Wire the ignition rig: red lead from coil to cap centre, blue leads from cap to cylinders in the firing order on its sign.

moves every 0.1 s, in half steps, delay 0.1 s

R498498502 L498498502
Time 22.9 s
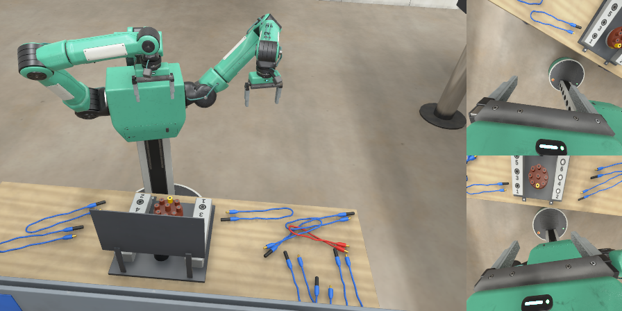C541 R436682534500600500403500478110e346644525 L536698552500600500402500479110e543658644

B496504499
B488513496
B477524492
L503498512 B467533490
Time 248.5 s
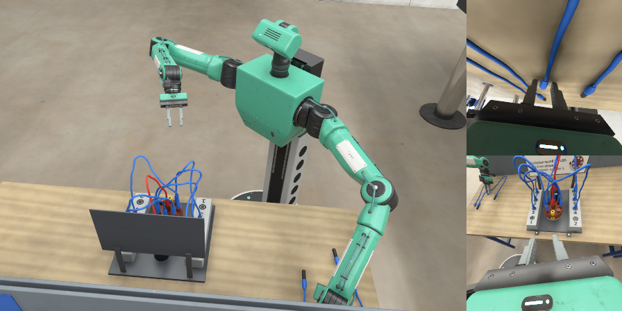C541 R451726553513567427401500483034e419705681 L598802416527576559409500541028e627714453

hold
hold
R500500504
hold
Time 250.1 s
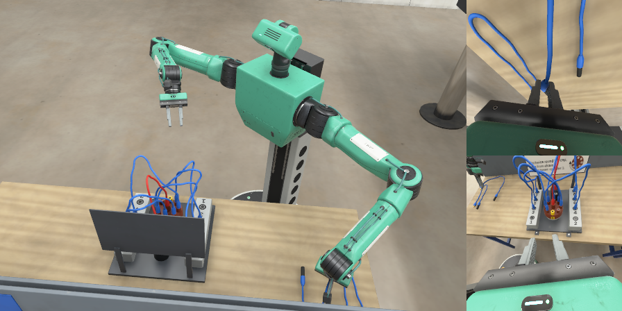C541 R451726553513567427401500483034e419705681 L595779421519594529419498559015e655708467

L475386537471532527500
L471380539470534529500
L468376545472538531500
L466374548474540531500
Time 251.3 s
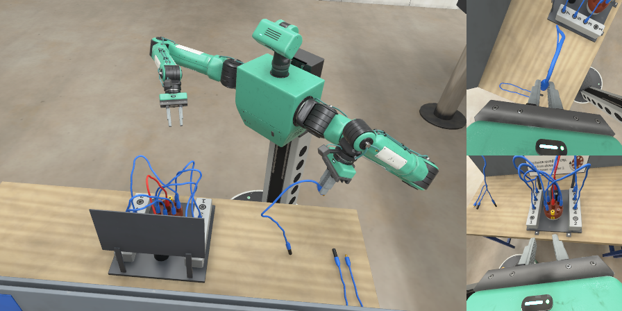C541 R451726553513567427401500483034e419705681 L574703450466593490487505599015e664708475

L448390566501534510500e453426472
L444400566501532508500
L438410565503528504500
L432420564504526502500
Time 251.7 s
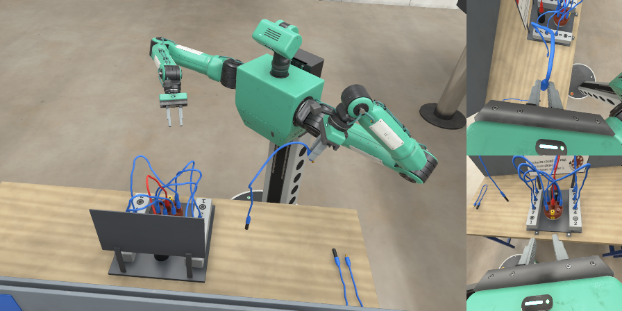C541 R451726553513567427401500483034e419705681 L563680463458591500512506599015e655693469

L426430564504520502500e435420486
L422438563504516500500
R502498502 L418446563504514500500
L412458562504510500500
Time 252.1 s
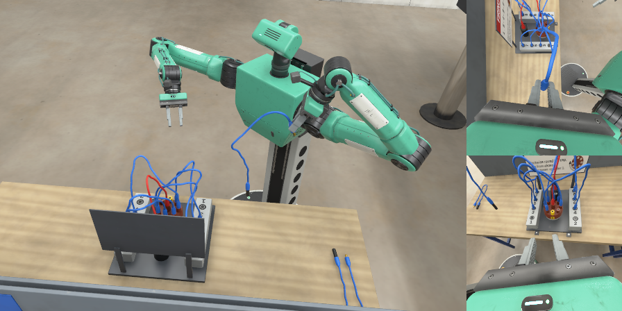C541 R451726553513567427401500483034e419705681 L548665476459591509527503596015e641676466

L406466561504506500500e423436501
L404470561504504500500e421436507
L404474559e418442508
L409478555500502502500e420450509
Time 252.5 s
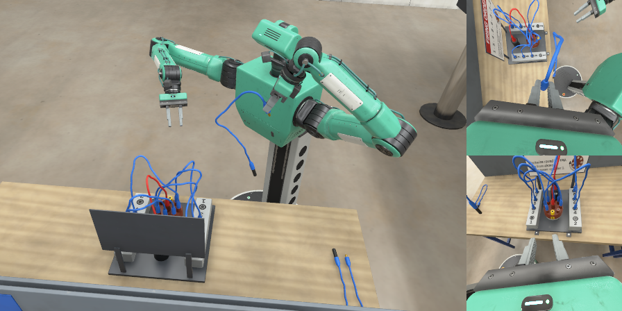C541 R451726553513567427401500483034e419705681 L528658489460591514532500595015e624662466

L415480550e424454513
L424482545e430460514
L433484540e436468514
L441486535e442472515
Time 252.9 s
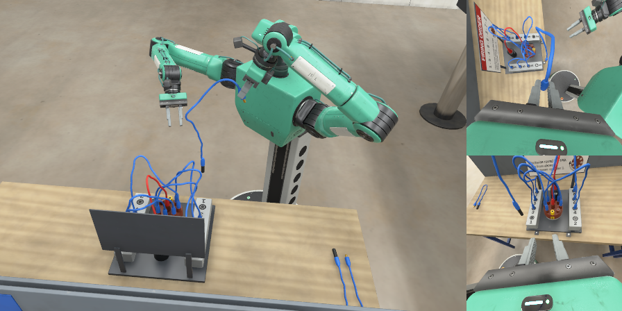C541 R451726553513567427401500483034e419705681 L510654499460591514533500594015e608652469

L450488530e450478514
L459488525e456482513
L467490520e464486512
L476492517
